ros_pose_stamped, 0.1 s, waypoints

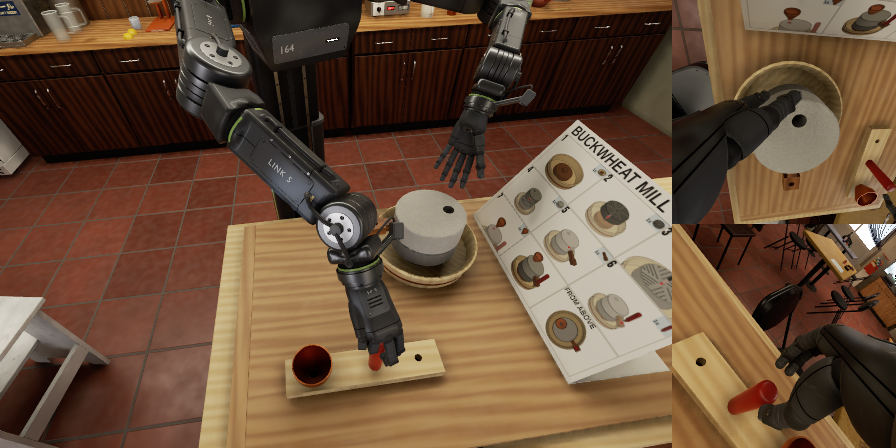R 727 -180 142, 0 0 -100, 100 -9 0, 40, tips 13 13 105, 20 65 105, 5 66 105, -8 34 55, -18 33 50. L 527 125 228, 41 -87 -28, 12 -25 96, 40, tips 58 -74 73, 29 -122 79, 5 -131 83, -19 -123 80, -41 -103 70. Base. Camera 894 -334 633, -62 31 -73, 47 88 -2
right_pose: {position: {x: 0.7273, y: -0.1804, z: 0.1423}, orientation: {x: -0.738, y: -0.674, z: 0.000, w: 0.000}}
right_gripper: {position: 0.0397}
right_thumb: {thumb_x: 0.0128, thumb_y: 0.0130, thumb_z: 0.1046}
right_index: {index_x: 0.0197, index_y: 0.0652, index_z: 0.1051}
right_middle: {middle_x: 0.0053, middle_y: 0.0656, middle_z: 0.1050}
right_ring: {ring_x: -0.0085, ring_y: 0.0341, ring_z: 0.0554}
right_little: {little_x: -0.0176, little_y: 0.0332, little_z: 0.0497}
left_pose: {position: {x: 0.5267, y: 0.1255, z: 0.2276}, orientation: {x: 0.780, y: 0.176, z: 0.130, w: 0.587}}
left_gripper: {position: 0.0401}
left_thumb: {thumb_x: 0.0578, thumb_y: -0.0738, thumb_z: 0.0730}
left_index: {index_x: 0.0286, index_y: -0.1219, index_z: 0.0794}
left_middle: {middle_x: 0.0047, middle_y: -0.1311, middle_z: 0.0832}
left_ring: {ring_x: -0.0191, ring_y: -0.1233, ring_z: 0.0799}
left_little: {little_x: -0.0414, little_y: -0.1034, little_z: 0.0696}
base: {forward: 0.0000, left: 0.0000, turn_left: 0.000}

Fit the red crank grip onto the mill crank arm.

right_pose: {position: {x: 0.7267, y: -0.1801, z: 0.1092}, orientation: {x: -0.738, y: -0.674, z: 0.000, w: 0.000}}
right_gripper: {position: 0.0393}
right_thumb: {thumb_x: 0.0130, thumb_y: 0.0129, thumb_z: 0.1045}
right_middle: {middle_x: 0.0054, middle_y: 0.0652, middle_z: 0.1055}
right_ring: {ring_x: -0.0085, ring_y: 0.0334, ring_z: 0.0550}
right_little: {little_x: -0.0180, little_y: 0.0324, little_z: 0.0499}
left_pose: {position: {x: 0.5271, y: 0.1255, z: 0.2281}, orientation: {x: 0.780, y: 0.178, z: 0.129, w: 0.586}}
left_gripper: {position: 0.0391}
left_thumb: {thumb_x: 0.0571, thumb_y: -0.0733, thumb_z: 0.0729}
left_index: {index_x: 0.0281, index_y: -0.1231, index_z: 0.0776}
left_middle: {middle_x: 0.0048, middle_y: -0.1317, middle_z: 0.0816}
left_ring: {ring_x: -0.0193, ring_y: -0.1237, ring_z: 0.0790}
left_little: {little_x: -0.0412, little_y: -0.1036, little_z: 0.0691}
base: {forward: 0.0000, left: -0.0002, turn_left: -0.001}
